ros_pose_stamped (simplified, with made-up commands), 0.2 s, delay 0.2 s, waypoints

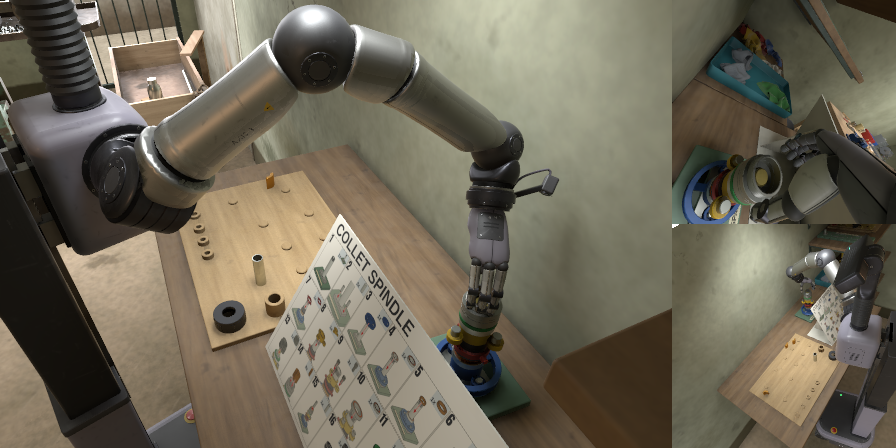R 412 -465 224, -1 0 -100, -75 -66 0, 67, tips 11 -1 104, 18 80 106, 3 79 105, -10 77 102. Base. Camera -54 -716 730, 48 62 -62, 79 -62 -1
pose: {position: {x: 0.4118, y: -0.4655, z: 0.2239}, orientation: {x: 0.911, y: -0.413, z: -0.004, w: 0.001}}
gripper: {position: 0.0673}
thumb: {thumb_x: 0.0109, thumb_y: -0.0005, thumb_z: 0.1042}
index: {index_x: 0.0183, index_y: 0.0800, index_z: 0.1056}
middle: {middle_x: 0.0031, middle_y: 0.0788, middle_z: 0.1053}
ring: {ring_x: -0.0105, ring_y: 0.0771, ring_z: 0.1022}
base: {forward: 0.0000, left: 0.0000, turn_left: 0.000}

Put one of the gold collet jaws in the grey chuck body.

pose: {position: {x: 0.4119, y: -0.4657, z: 0.2390}, orientation: {x: 0.912, y: -0.411, z: -0.001, w: -0.001}}
gripper: {position: 0.0651}
thumb: {thumb_x: 0.0124, thumb_y: -0.0001, thumb_z: 0.1050}
index: {index_x: 0.0182, index_y: 0.0779, index_z: 0.1057}
middle: {middle_x: 0.0032, middle_y: 0.0789, middle_z: 0.1052}
ring: {ring_x: -0.0104, ring_y: 0.0777, ring_z: 0.1021}
base: {forward: 0.0001, left: 0.0001, turn_left: 0.000}
